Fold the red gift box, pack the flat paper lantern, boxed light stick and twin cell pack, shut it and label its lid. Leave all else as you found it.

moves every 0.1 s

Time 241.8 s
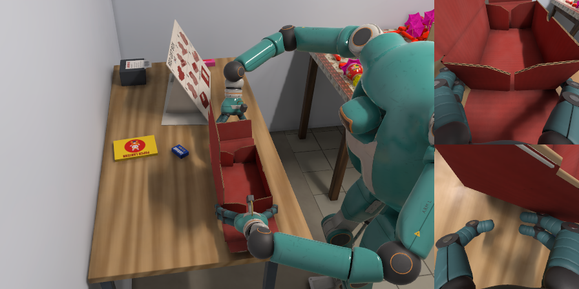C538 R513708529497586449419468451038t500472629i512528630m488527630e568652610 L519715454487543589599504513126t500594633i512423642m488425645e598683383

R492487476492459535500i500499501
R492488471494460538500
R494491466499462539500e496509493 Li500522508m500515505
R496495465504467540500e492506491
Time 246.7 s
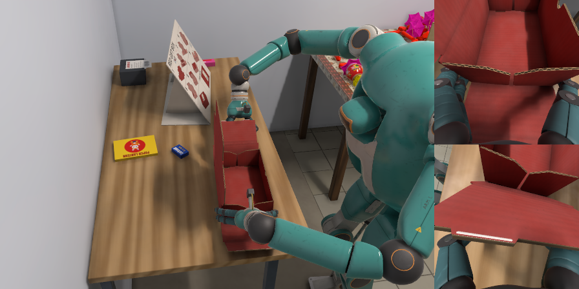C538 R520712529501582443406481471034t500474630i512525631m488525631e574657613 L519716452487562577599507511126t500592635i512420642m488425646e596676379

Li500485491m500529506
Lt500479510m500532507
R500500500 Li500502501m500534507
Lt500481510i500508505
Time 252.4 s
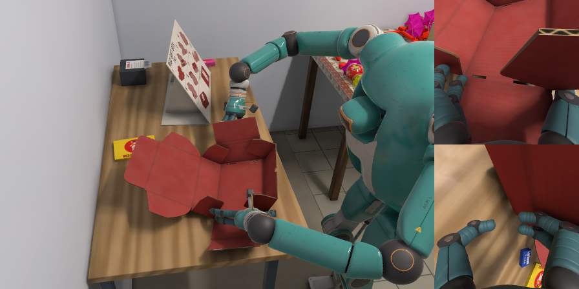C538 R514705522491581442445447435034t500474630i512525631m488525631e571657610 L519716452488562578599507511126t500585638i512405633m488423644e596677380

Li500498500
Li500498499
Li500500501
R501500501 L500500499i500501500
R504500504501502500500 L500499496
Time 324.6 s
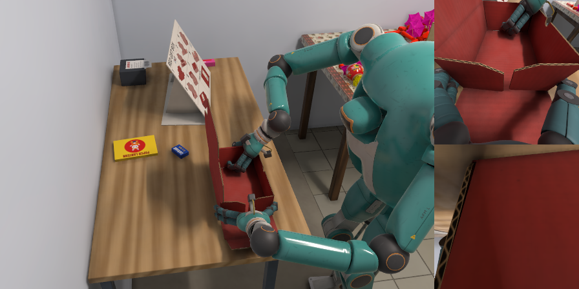C538 R510721509433575496510503401013t500479629i512511628m488509629e557670585 L520716456486543589599501515126t500589637i512413637m488415639e602698400

R502511499t500499500i500501500m500501500 Lt500490504
R502506499t500499500i500502500m500502500
R502501499
R501496499 Lt500498501i500499500m500501501
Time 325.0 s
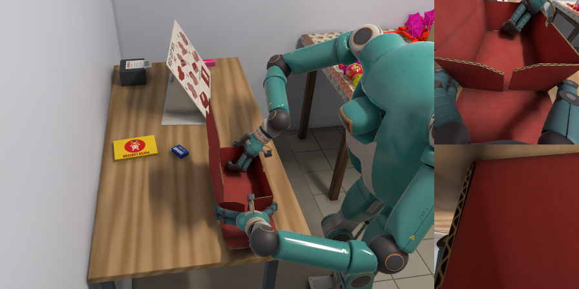C538 R511721509434575495511503401018t500476629i512512628m488511629e557669586 L520716456486543589599501515126t500587637i512413637m488414639e602698400

R501493500497499503500 Lt500499501m500502501
R500491501491499501500 Lt500497503i500502502m500505503
R500492502486499500500t500504498 Lt500494504i500506503m500507503
R500495502488499500500 Li500505503m500505503
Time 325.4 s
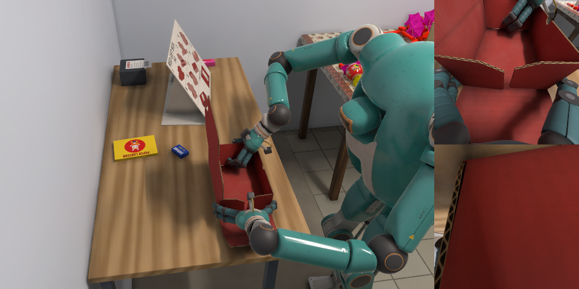C538 R510717509433574487511492401023t500473631i512514628m488511629e560668591 L520715457486543589599501515126t500589637i512413637m488415640e602698400

Rt500494502i500502502m500502502 Lt500495503i500502502m500503502
R501501500t500496501i500501502m500500501 Lt500496502i500499500m500501501
R501503500501498500500t500500499i500499501m500498500 Lt500498501m500501500
R501504501503499500500t500503499i500497499m500497499 Lt500499500i500500499m500501500
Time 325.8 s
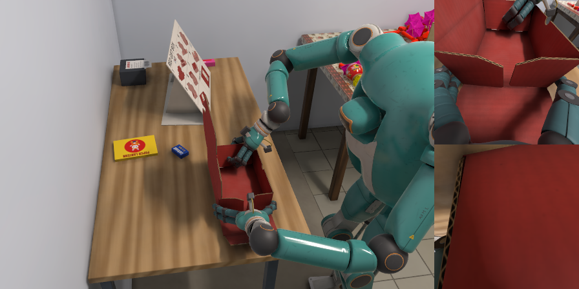C538 R510717509433573484512489401028t500469632i512515630m488512630e561668592 L519716457486544589599501515126t500588637i512411637m488414639e602698400

R501505500503500500500 L500501500500500500500m500500501
R500504500502500500500t500502499i500497499m500498499 Lt500499501i500501500m500499500
Lt500497502i500503502m500501501
Lm500502501
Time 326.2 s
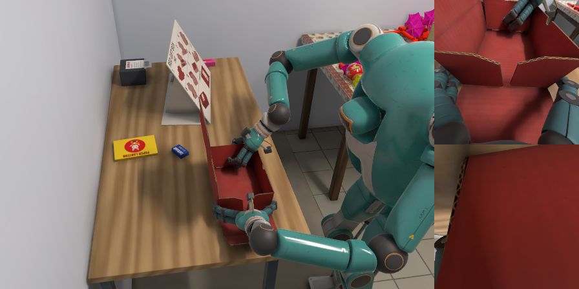C538 R510717509433573486512492401023t500471631i512513629m488509629e560668591 L519716457486544589599501515126t500590636i512410636m488413639e602698400

Rt500501499m500499500 Lt500497502i500502502m500501500
Lt500498502
Lt500498501
R501502500 Lt500498501i500502501
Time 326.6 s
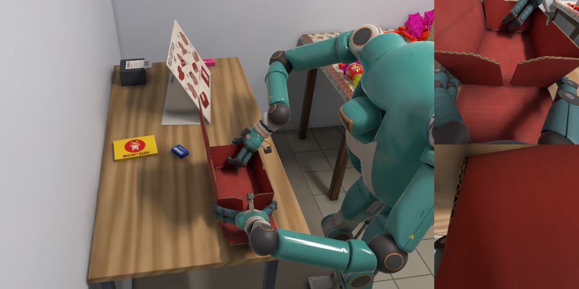C538 R510718509433573486512492401022t500471630i512512629m488509629e560668591 L519716457486544589599501515126t500590636i512409636m488414639e602698400

hold
R501502500 Lt500499501
R501502500i500499500
Li500501501
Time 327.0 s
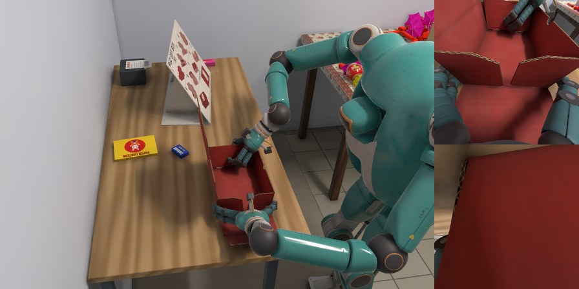C538 R511718509433573486512492401022t500471630i512512629m488509629e560669591 L519716457486544589599501515126t500591635i512409636m488414639e602698400

Rm500499499 Lt500498501
hold
L500501502
L500501503
Rm500499500 L500500504
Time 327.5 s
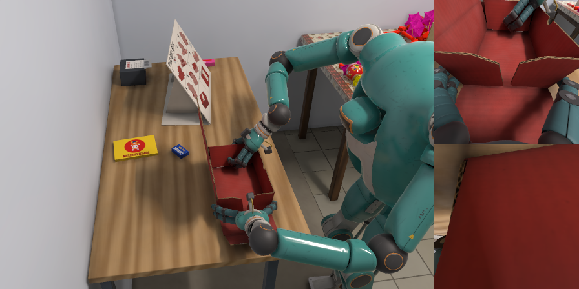C538 R511718510433573486512492401022t500471630i512512629m488509628e560669591 L519716458486544589599501516126t500591635i512408635m488414639e602698401

L499500505
L499501505
L500501505t500497502i500505502
Lt500493504i500508504m500503501
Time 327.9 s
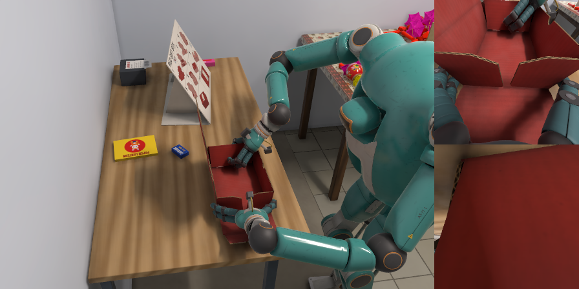C538 R511718510433573486512492401023t500469630i512512629m488508629e560669591 L519716459486543589599501516126t500591635i512409635m488413639e602698401

L500501504t500492505m500503502
Lt500494504i500505504
Lm500502501
Lt500495503i500505503m500501501
Lt500496502i500505503
Rt500504499 L500500502t500494504i500508505m500503502
L500500500t500489506i500512506m500507503
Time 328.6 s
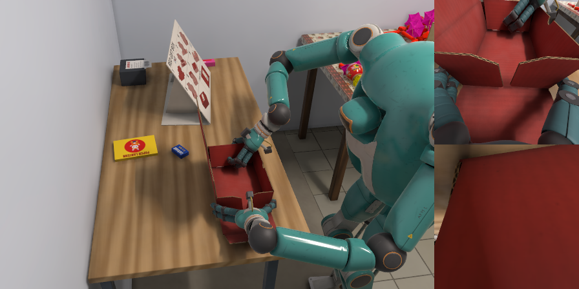C538 R511718510433573486512492401024t500469630i512512629m488508629e560669591 L519716459486543589599501516126t500590636i512409635m488413639e602698402

L500500499t500486507i500514507m500509504
L501500498
L501500497t500488506
Rt500503499i500499499 L500500497i500507504m500508504
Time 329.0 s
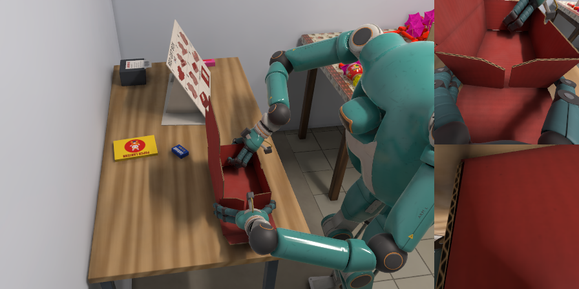C538 R511718510433573486512492401023t500470630i512512629m488508629e560669591 L519716458486543589599501516126t500586638i512415638m488416640e602698401

L500500498
L500500499
hold
hold
R498497500t500501500 L500501500
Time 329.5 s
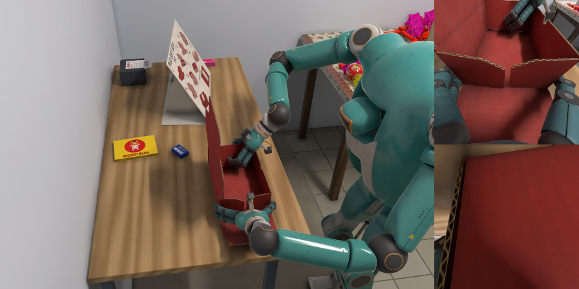C538 R511718510433573486512492401022t500470630i512511629m488508629e560669591 L519716457486543589599501516126t500586638i512415639m488416640e602698401

R497494500499500500500
R498492500498500500500 L500502500
R499491500496500500500
R499493500492500499500
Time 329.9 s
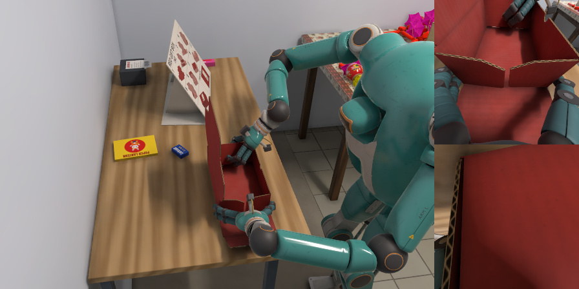C538 R510715509434573484512489401022t500470630i512511629m488508629e560667592 L519716457485543589599501516126t500585639i512414639m488416640e602698401

R500497501488500498500 L500502501
R500500502487500498500
R500502501488499499500e510499514
R499503501492500499500m500498499
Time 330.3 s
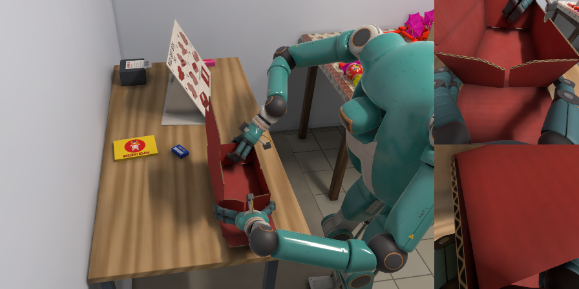C538 R510715509435571471511471405023t500470630i512511629m488509629e565667599 L519717457486543589599501516126t500585639i512414639m488416640e602698401

R500503501496500500500
R500503501
R500504501502500500500
R499504501505500500500
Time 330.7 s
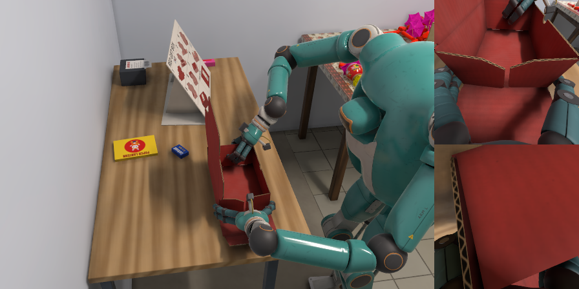C538 R510716510436570469511469406023t500470630i512511629m488509629e566667600 L519717458486543589599501516126t500585639i512414639m488416640e602698401

R500504501506500501500m500497498 Li500508504m500509504
R500504501507500501500t500501500
R500504501507500501500t500502499m500499500
R500505501506500501500
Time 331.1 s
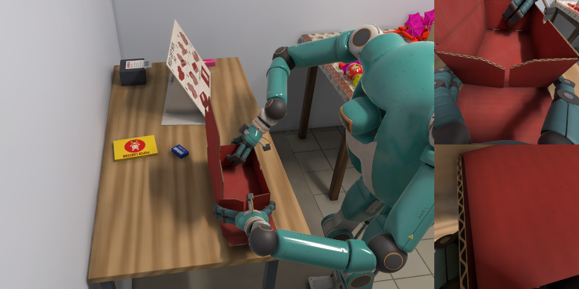C538 R510717510435572476512478403021t500471630i512511629m488508629e563667597 L519717458486543589599501516126t500585639i512414639m488416640e602698401

R500505501506500501500
R500505501504501501500
hold
Rt500501501i500504502m500504502
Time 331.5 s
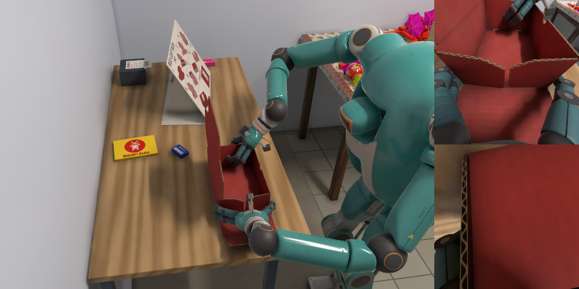C538 R510717511435573480512483402020t500472629i512511629m488508629e562667595 L519717458486543589599501516126t500585639i512414639m488416640e602698401

R500500500500500500500t500509501i500506502m500510502 L500500500500500500500
hold
Rm500509501
Rt500507499m500502500
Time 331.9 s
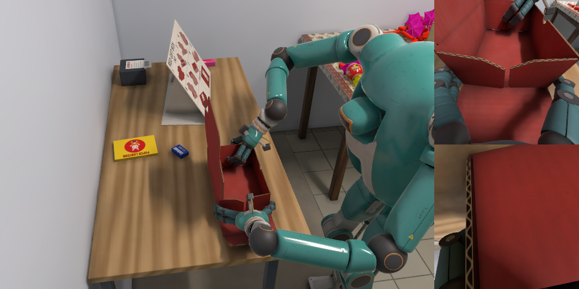C538 R510717511435574480512484402023t500478631i512517630m488518631e562667596 L519716457485543589599501516126t500585639i512415639m488416640e602698401

Rt500507498i500501500m500499500
R500501498t500507497
R499501498499499501500t500507497
R498502498497498502500t500508496 L500501501499501501500
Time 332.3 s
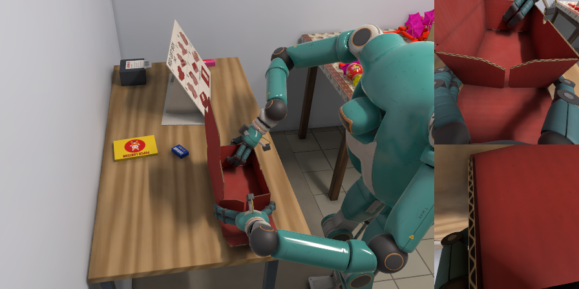C538 R510717511435573480512484402021t500479631i512518631m488517631e562667596 L519716457485543589599500516126t500585639i512415639m488416640e602698401

R498502499497498503500i500499500
Rt500508496
Rt500509496
hold
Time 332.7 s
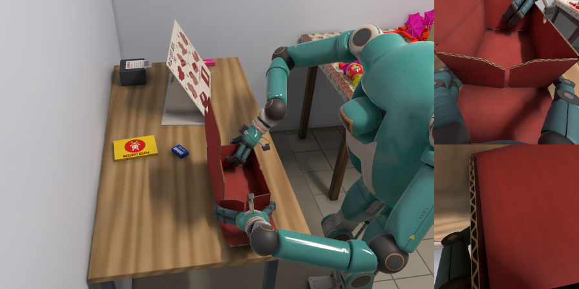C538 R509717511435572478513482402021t500480631i512518631m488517631e563667596 L519716457485544589599501516126t500585639i512415639m488416640e602698401

Rt500509495i500498500 L500500500500500500500
Rt500509495
Rt500509495
Rt500510495
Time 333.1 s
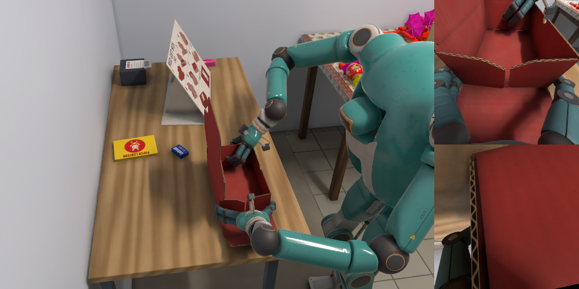C538 R509717511435573479512483402020t500480631i512517631m488517631e563667596 L519716457484544589599501517126t500585639i512415639m488416641e603698400

Rt500510494
Ri500498500 L500500500500500500500
hold
R500502498t500510494
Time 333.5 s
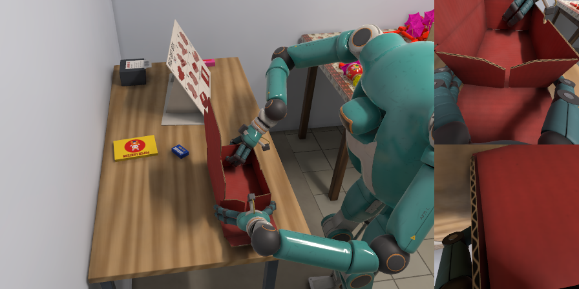C538 R509717511435573479512483402019t500481630i512517631m488517631e563667596 L520716457484544588598501518126t500585639i512415639m488416641e603699400

hold
Rt500510493 Lt500492504i500506503
R500502498500498502500 Lt500496502i500503501m500504502
R500502499501499502500i500499499 Lt500501500i500499500m500499500
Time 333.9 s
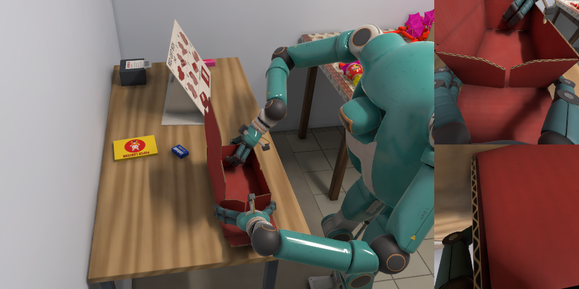C538 R509717511434573479513484402018t500482630i512517631m488517631e562667596 L520716457484544588598501517126t500586638i512415639m488416640e603699400

R500502500502499502500 Lt500501499i500499499m500499499
R500501500502499502500
R500501500502499502500 Li500502501
R500502500502499502500
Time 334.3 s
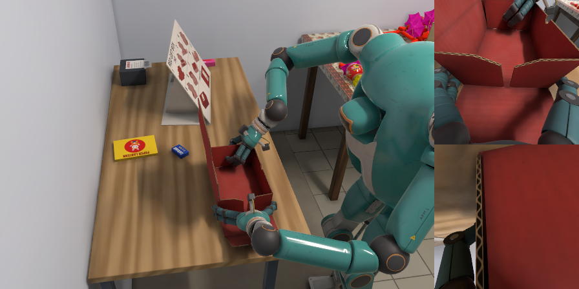C538 R509717512434573482513488402015t500484628i512517631m488517631e562667595 L519716457484544588598501518126t500589636i512411636m488415639e603699400

R500502500t500506495 Lt500501500i500499500m500499500
R500501500500499501500t500505496 Lt500498501i500502501m500502501
Rt500504497 Lt500494504i500505503m500505503
Lt500494504
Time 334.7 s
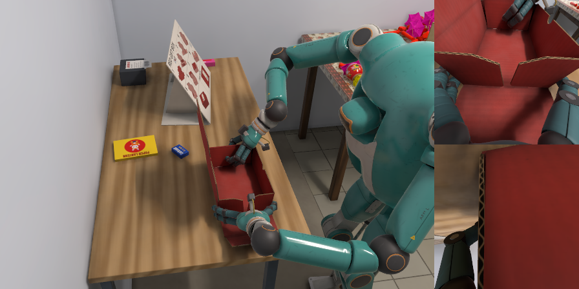C538 R509717512434573484513490401015t500485628i512517631m488517631e561667595 L520716457484544588598501517126t500590636i512410636m488415640e603699400

Rt500503499m500498500 Lm500504502
R500502500500499502500t500499501i500499500m500494500 Lt500496502i500504502m500502501
R500503500501499502500t500499502i500500501 Lt500497501i500502501m500501500
R500504501502499501500t500500501i500499500m500499499 Lt500498501
R500505501502500501500t500503499i500498499m500500498
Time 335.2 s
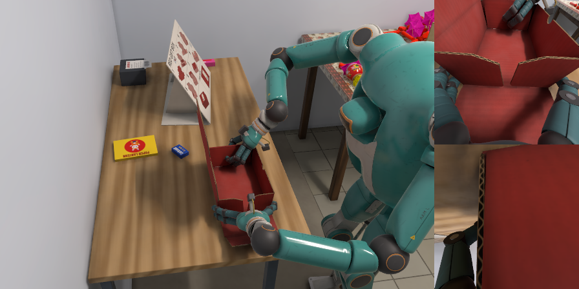C538 R509717512434573484514491401015t500484629i512517631m488514632e561667594 L520716457484544588599501517126t500590636i512409635m488414639e603698400

R500506501502500501500t500505497i500496497m500498497 Lt500495503i500505503m500503502
R500507501502500502500i500496498 Lt500492505i500507504m500505503
R500508501502500502500t500504498m500497499 Lt500493504
R500509501i500498500 Li500506503m500504502
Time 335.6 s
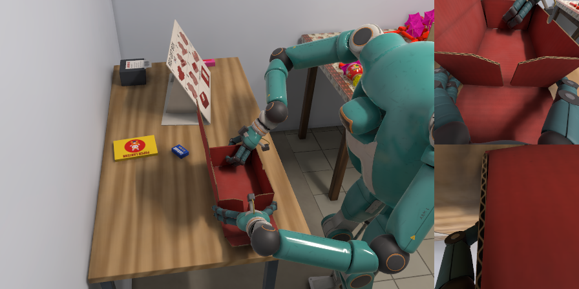C538 R509718512434574487514495401011t500486628i512514629m488514630e560667593 L520716457484544588599501517126t500589636i512410636m488415639e603698400

R500510501501500502500t500504498 Lt500496502i500504502m500502501
R500511501t500504499i500497499m500497499 Li500503502
Lt500497502
Lt500496502
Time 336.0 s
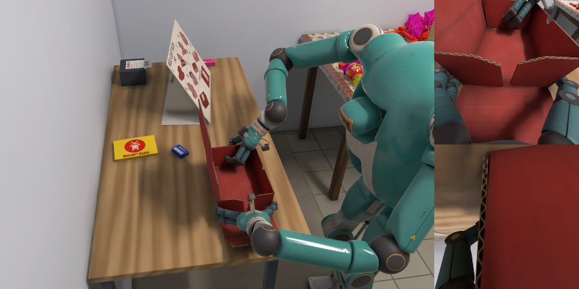C538 R509718512434574487514495401010t500486628i512514630m488513630e560666593 L520716457484544589598501517126t500589636i512410636m488414639e603698401

Rm500497499 Li500505503
hold
Lt500495503m500503502
Lt500489506i500511506m500509504
Lt500481509i500517508m500515506
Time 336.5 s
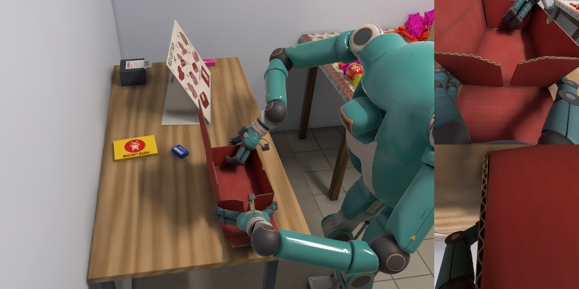C538 R509718512434574487514495401010t500486628i512514629m488513630e560666593 L520717457484544588598501517126t500588637i512412637m488415640e603698401

Lt500479510i500518509m500516507
Lt500480509m500516507
Lt500481508m500516507
Lm500517507
hold
hold
L499501500500500500500
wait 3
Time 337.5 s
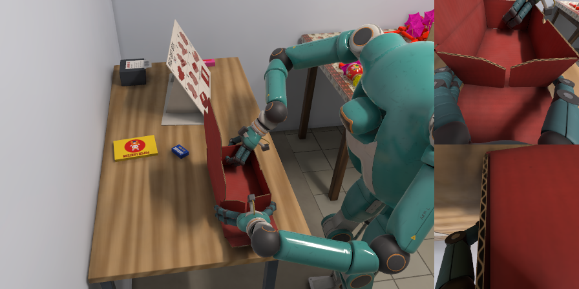C538 R509718512434574487514496401010t500486628i512513629m488513630e560666593 L520716456484544589599500517126t500585639i512416639m488417641e603698400

R500509501t500505498i500497499m500496499 Lt500486506i500509504m500513505
R500507501t500509495i500494497m500493497 Lt500495502i500503501m500504502
R500506501i500493497 Lt500501500i500499500m500499500
R500505501t500510495i500493497m500492496 Lt500501500i500499500m500499500
R500504501i500493497
Ri500493497 Lt500497501m500501500
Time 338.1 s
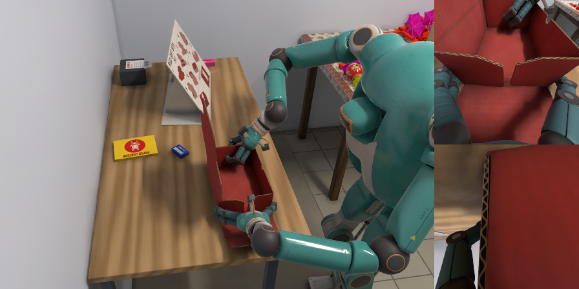C538 R509718513434574488514496401006t500488628i512511629m488512630e560666593 L520717457484544589598501517126t500589637i512412638m488415640e603699400

Rt500510494m500492496 Li500503501
Lt500496502
Lt500496502i500504501m500502500
Lt500495503i500504502
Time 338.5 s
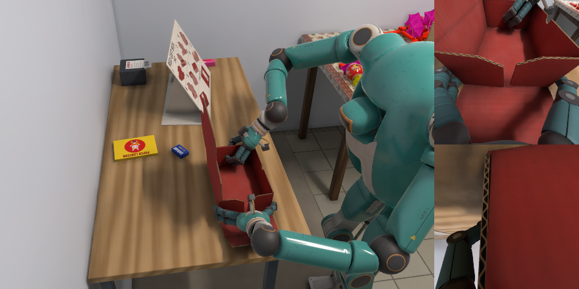C538 R509718513434574488514496401005t500488628i512510629m488511630e560667593 L520716457484544589598501517126t500589636i512413637m488415640e603698400

Lt500494503i500504502m500502501
Lt500498501i500498499m500500501
Lt500496503i500501501m500503502
Lt500493504i500504503m500506503
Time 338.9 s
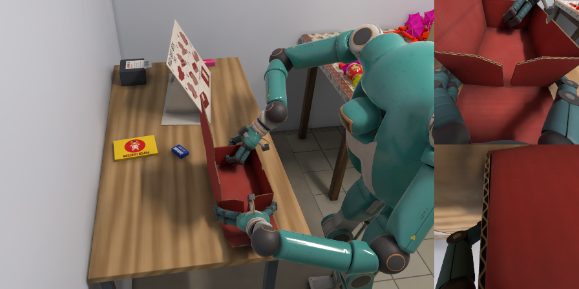C538 R509718513434574488514496401005t500488628i512510629m488511629e560667593 L520716457484544589598501517126t500589637i512411637m488415640e603698400

Li500506503
Li500505503
R501506499 Lt500495503i500503502m500503502
R501507499 Lt500496502i500502501m500502501
R501508499 Lt500497502i500502501
